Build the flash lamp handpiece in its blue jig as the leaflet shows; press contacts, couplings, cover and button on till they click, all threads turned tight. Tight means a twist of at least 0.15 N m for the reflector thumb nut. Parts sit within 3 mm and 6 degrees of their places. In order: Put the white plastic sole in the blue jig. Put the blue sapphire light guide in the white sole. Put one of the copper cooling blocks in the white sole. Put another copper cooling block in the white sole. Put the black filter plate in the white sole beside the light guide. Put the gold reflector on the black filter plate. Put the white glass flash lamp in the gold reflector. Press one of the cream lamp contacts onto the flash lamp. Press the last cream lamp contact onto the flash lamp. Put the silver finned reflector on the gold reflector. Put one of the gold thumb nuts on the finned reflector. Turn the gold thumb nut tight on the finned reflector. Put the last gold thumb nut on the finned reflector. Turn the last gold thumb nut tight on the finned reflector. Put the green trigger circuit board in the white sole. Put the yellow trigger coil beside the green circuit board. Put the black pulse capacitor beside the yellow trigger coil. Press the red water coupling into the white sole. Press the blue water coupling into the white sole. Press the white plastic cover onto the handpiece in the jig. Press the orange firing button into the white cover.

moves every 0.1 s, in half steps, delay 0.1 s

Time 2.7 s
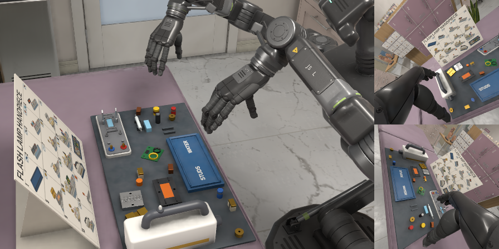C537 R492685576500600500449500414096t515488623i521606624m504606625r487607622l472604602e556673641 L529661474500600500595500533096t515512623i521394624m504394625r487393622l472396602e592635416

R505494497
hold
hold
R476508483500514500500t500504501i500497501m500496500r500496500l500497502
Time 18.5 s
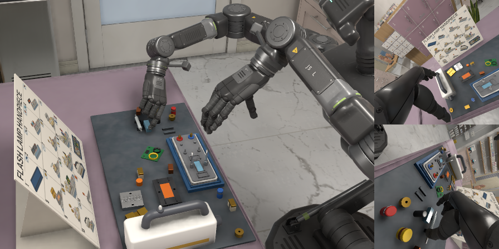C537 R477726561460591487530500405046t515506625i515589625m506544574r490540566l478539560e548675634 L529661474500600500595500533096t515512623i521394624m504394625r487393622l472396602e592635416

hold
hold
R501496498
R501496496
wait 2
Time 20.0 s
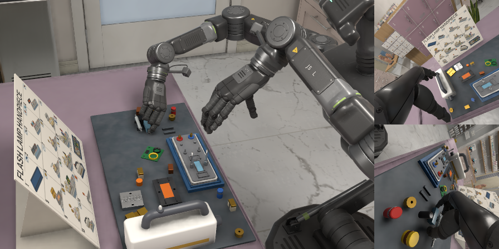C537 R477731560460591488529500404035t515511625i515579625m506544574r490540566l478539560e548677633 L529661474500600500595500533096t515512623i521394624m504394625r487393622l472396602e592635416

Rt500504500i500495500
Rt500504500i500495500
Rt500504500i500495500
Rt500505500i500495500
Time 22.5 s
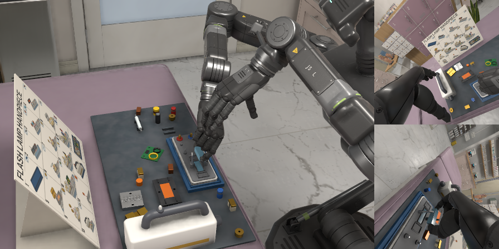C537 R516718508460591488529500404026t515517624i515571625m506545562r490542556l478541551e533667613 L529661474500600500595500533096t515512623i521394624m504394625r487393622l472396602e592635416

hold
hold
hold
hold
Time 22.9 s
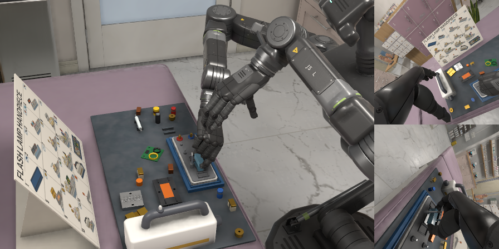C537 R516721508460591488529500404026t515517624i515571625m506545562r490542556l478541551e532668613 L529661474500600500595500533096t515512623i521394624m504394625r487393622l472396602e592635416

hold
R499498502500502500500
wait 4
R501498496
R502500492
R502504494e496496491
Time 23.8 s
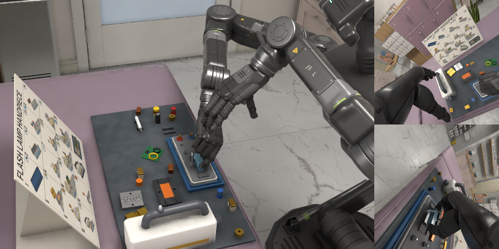C537 R516721508460591488528500404026t515517624i515571625m506545562r490542556l478541551e532668613 L529661474500600500595500533096t515512623i521394624m504394625r487393622l472396602e592635416

R501506496
R500506500
R502508501
R502508501
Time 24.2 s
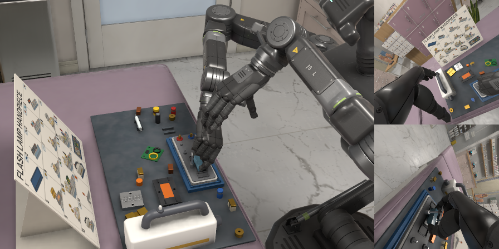C537 R516723507460591488528500404026t515517624i515571625m506545562r490542556l478541551e532668612 L529661474500600500595500533096t515512623i521394624m504394625r487393622l472396602e592635416

R502508499
hold
R502502501
R502498501
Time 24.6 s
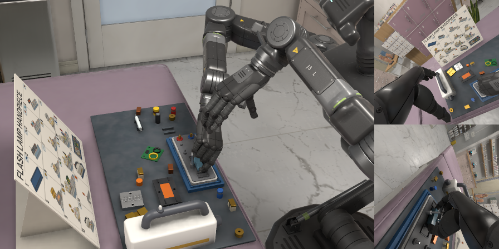C537 R516724507460591488528500404026t515517624i515571625m506545562r490542556l478541551e532669612 L529661473500600500595500533096t515512623i521394624m504394625r487393622l472396602e592635416

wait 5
Rt501511499i501490498
R502498501502500501500t500503500i500497500
Rt500499500i500501500
Rt500499500i500501500
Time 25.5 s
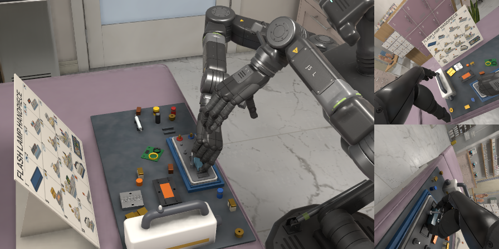C537 R516724507460591489528501404027t515516625i515572626m506545562r490542556l478541551e532669612 L529661474500600500595500533096t515512623i521394624m504394625r487393622l472396602e592635416

Rt500498500i500502500
Rt500498500i500502500
R501496502t500495500i500508500m500499502r500499502l500500502
R498490506500502500500t500497500i500507500m500499507r500499504
R486468506500504492500t500500499i500505500m500499508l501498505
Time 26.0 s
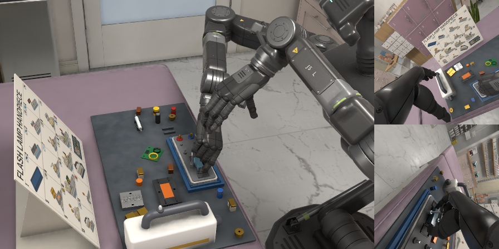C537 R516724508460591489528501404034t515512625i515577626m506544564r490542557l478541552e532669612 L529661473500600500595500533096t515512623i521394624m504394625r487393622l472396602e592635416

R470448504501508482500t500502500m500499507r500499506l500499503
R441448504505516466500m500500505l501497504
R422468505507522454500r500499505l501499503
R417504506507522452500m500500502r500500502
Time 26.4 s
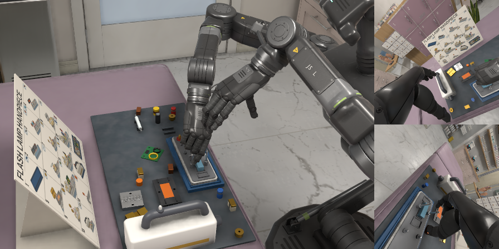C537 R505715509478598495518499402033t515513625i515580626m506544573r490540564l479539557e531666609 L529661474500600500595500533096t515512623i521394624m504394625r487393622l472396602e592635416

R429538507507520458500r500500502l500500502
R455552504508514473500m500500501
R477546502504508487500l500500501e490518476
R494526500
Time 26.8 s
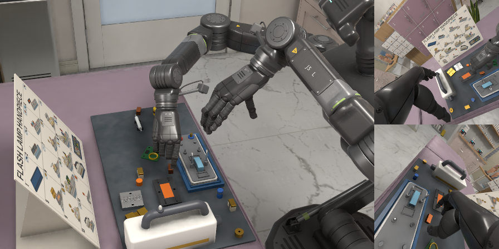C537 R496724510500600500508500400033t515513625i515580626m506543574r490540566l478539559e528671602 L529661474500600500595500533096t515512623i521394624m504394625r487393622l472396602e592635416

R499508502
hold
hold
hold
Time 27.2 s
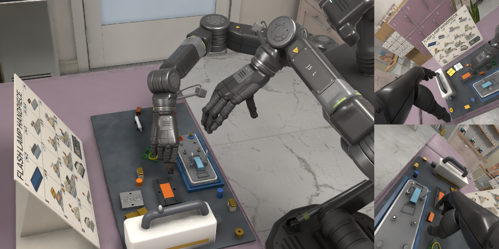C537 R495725510500600500508500400033t515513625i515580626m506544574r490540566l478539559e528671602 L529661474500600500595500533096t515512623i521394624m504394625r487393622l472396602e592635416

Rt500505500i500495500
hold
R501498498502498499500t500505500i500495500
R501500498t500505500i500494500
R502506499
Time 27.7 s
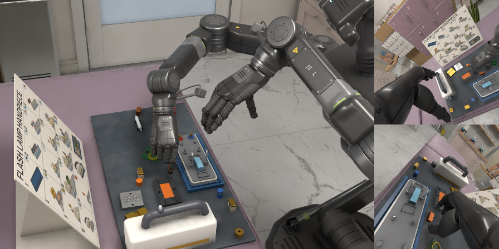C537 R495726510501600501509501400025t515519625i515574626m506544574r490540566l478539559e527671601 L529661474500600500595500533096t515512623i521394624m504394625r487393622l472396602e592635416

R504514501t500502499i500496499
R502522501t500508498i501491498m500500498r500500499l500501499
R502526501t500502500i500499500m500500501r500500501l501500500
R502518499i500502500m500500501
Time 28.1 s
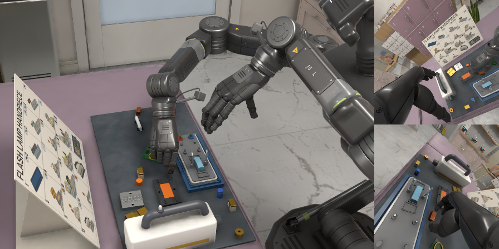C537 R495730510501600501509501400015t515525624i516567625m506543573r490540565l478539559e527674601 L529661474500600500595500533096t515512623i521394624m504394625r487393622l472396602e592635416

Rm500500501r500500501
Rt500499500
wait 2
Rt500505500i500497500
hold
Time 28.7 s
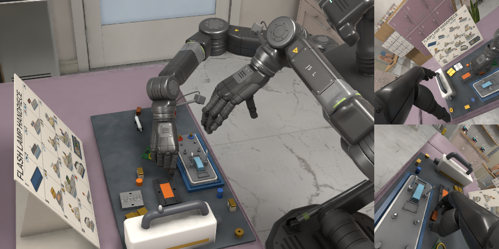C537 R495731510501600501509501400019t515523624i515571625m506543574r490540566l479539560e527674601 L529661474500600500595500533096t515512623i521394624m504394625r487393622l472396602e592635416

Ri500497500
Rt500504500i500497500
Rt500504500i500497500
Rt500501500i500497500
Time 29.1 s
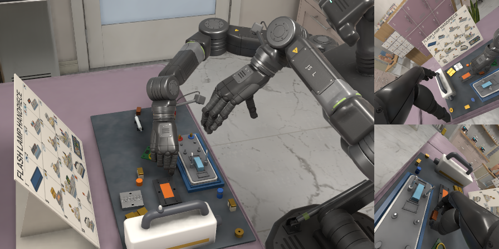C537 R495731510501600501509501400012t515528624i516568625m506543574r490540566l479539560e527674601 L529661474500600500595500533096t515512623i521394624m504394625r487393622l472396602e592635416

Rt500502500i500499500
Rt500507498i500494499m500500499r500500498l500501499
Rt501513496i501489497m500500497r500500497l500500497
R502494501t501514495i501487496
R506472502499510502500t501514496i502486496m500500497r500500497l501500497
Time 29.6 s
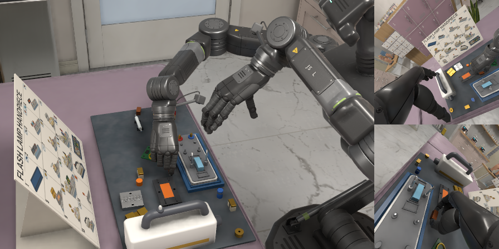C537 R495731510501600501509501400009t515530624i515566625m507543572r490540564l479539557e527674601 L529661474500600500595500533096t515512623i521394624m504394625r487393622l472396602e592635416

R512448503499522502500m500500497r500500497
R521442506500542500500m500500497l501501498
R528454510500560500500m500500497r500500497l500500498e519448536
R532464511500570500500e521442535
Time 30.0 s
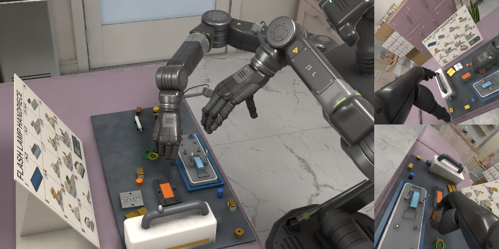C537 R499722512500600501483501401009t515530624i515566625m507544568r490540561l479540555e530667607 L529661474500600500595500533096t515512623i521394624m504394625r487393622l472396602e592635416

R534468512500574500500m500500497r500501497l500500498e518446524
R534476512501574498500e512460510
R535488510500574500500m500500497r500501498l500501498e504474499
R532498511500574500500e497482487
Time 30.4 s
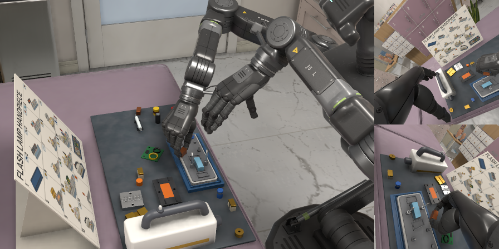C537 R505717514500600501437501422009t515530624i515566625m507544565r490541558l479540553e533658610 L529661474500600500595500533096t515512623i521394624m504394625r487393622l472396602e592635416

R532506511500570500500m500501498r500501498l500501499e491488473
R529506508500566500500e487490465
R525508507500556500500e485494463
R521510506500544500500m500501499r499501499l500501499
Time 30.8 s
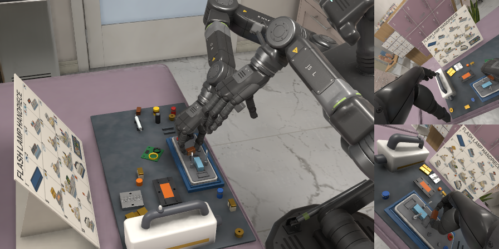C537 R511719516500600500410500457010t515530624i515566625m507545563r490542556l478541551e531656605 L529661473500600500595500533096t515512623i521394624m504394625r487393622l472396602e592635416

R515510504500532500500
R510504503500518500500
hold
hold
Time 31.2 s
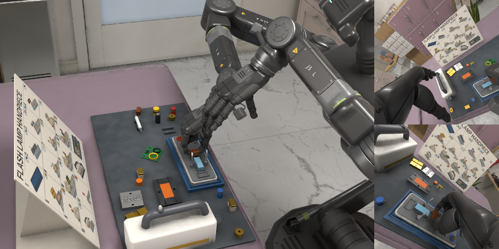C537 R512721517500600500404500471010t515530624i515566625m507545562r490542556l478542551e529656602 L529661473500600500595500533096t515512623i521394624m504394625r487393622l472396602e592635416

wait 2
R502500499
R504502501500502500500
R504506501
R504506501
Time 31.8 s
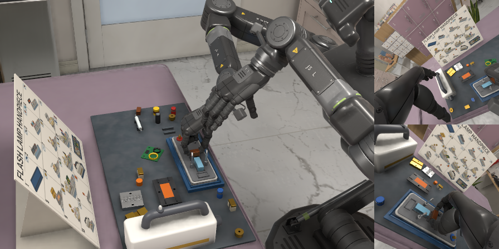C537 R513721517500600500404500472010t515530624i515566625m507545562r490542556l478542551e529656602 L529661473500600500595500533096t515512623i521394624m504394625r487393622l472396602e592635416

R502508499
R502508501
R502508501
R502508501
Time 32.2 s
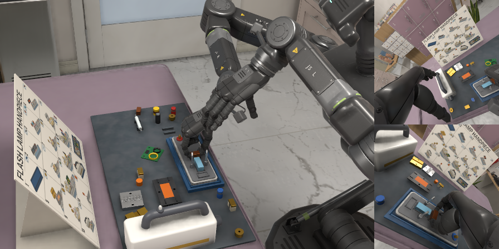C537 R513723517500600500404500472010t515530624i515566625m507545562r490542556l478542551e529657601 L529661473500600500595500533096t515512623i521394624m504394625r487393622l472396602e592635416

hold
hold
hold
Rt501510498i502490498r500501500
Rt500503499i500497499r500501500
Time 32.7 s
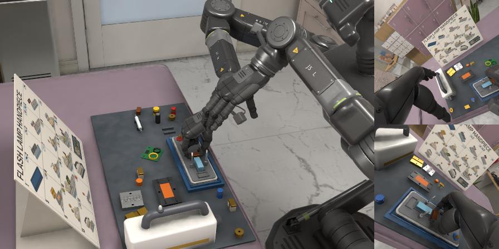C537 R513724517500600500404500472011t515530624i515566625m507545562r490543556l478542551e529658601 L529661473500600500595500533096t515512623i521394624m504394625r487393622l472396602e592635416

Rt500499500i500501500r500499500
Rt500499500i500501500r500499500
Rt500498500i500502500
Rt500498500i500502500
R500498500t500497500i500503500
R498494501i500503500
R493478510500502500500
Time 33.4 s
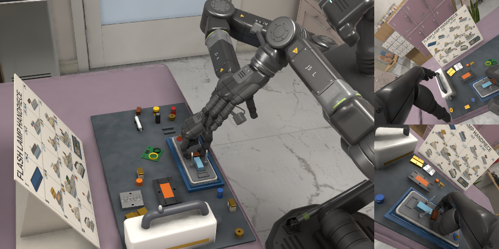C537 R512724517501600500404501472017t515526624i515570625m507545562r490542556l478542551e529658601 L529661473500600500595500533096t515512623i521394624m504394625r487393622l472396602e592635416

R485464525500504500500t500498500i500501500m500499502r500500502l500499501
R464464556500510500500t500498500i500499500m500499505r500500504l500499503e525490553
R441472585500514500500m500498507r500499503e536496572
R430480603500516500500m500499507r500499506l501499505e542508580
